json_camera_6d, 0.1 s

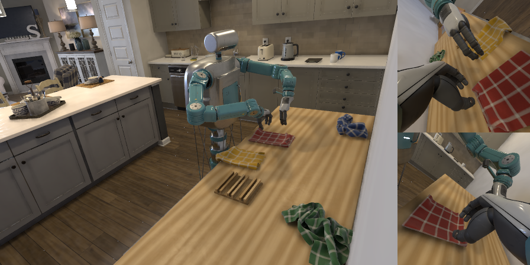R 375 -42 1437, 26 76 60, 67 -58 45, 34, tips 15 22 124, 21 71 125, 4 72 125. L 495 -67 1458, 19 87 45, 42 -48 76, 34, tips 15 -22 124, 21 -71 125, 4 -71 125. Base. Camera 1616, -11 -90 -43
{"right": {"position": [0.375, -0.042, 1.437], "rotation": [-0.692, -0.284, 0.664, 0.674, -0.585, 0.452], "gripper": 0.034, "thumb": [0.015, 0.022, 0.124], "index": [0.021, 0.071, 0.125], "middle": [0.004, 0.072, 0.125]}, "left": {"position": [0.495, -0.067, 1.458], "rotation": [-0.886, -0.047, 0.462, 0.425, -0.484, 0.765], "gripper": 0.034, "thumb": [0.015, -0.022, 0.124], "index": [0.021, -0.071, 0.125], "middle": [0.004, -0.071, 0.125]}, "base": [0.000, 0.000, 0.000]}

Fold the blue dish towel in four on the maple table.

{"right": {"position": [0.384, -0.047, 1.419], "rotation": [-0.590, -0.361, 0.723, 0.750, -0.576, 0.324], "gripper": 0.035, "thumb": [0.015, 0.021, 0.125], "index": [0.021, 0.071, 0.125], "middle": [0.004, 0.072, 0.125]}, "left": {"position": [0.514, -0.085, 1.467], "rotation": [-0.923, 0.023, 0.385, 0.333, -0.458, 0.824], "gripper": 0.034, "thumb": [0.015, -0.021, 0.124], "index": [0.021, -0.071, 0.125], "middle": [0.004, -0.072, 0.125]}, "base": [0.000, 0.000, 0.000]}
